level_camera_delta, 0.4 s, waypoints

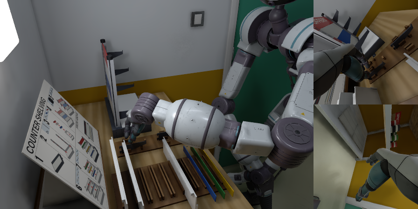R 432 1171 1106, -1 73 68, -100 -3 2, 119, tips 21 -14 152, 30 130 154, 6 130 154. L -127 599 814, -33 94 1, 25 10 -96, 9, tips 22 -43 153, 34 -73 155, 9 -73 154. Base. Camera 1534, -1 48 88, 100 3 0

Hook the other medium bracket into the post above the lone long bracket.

R500500500t500500500i500500500m500500500 L500539501498500499499t500500500i500502500m500500500
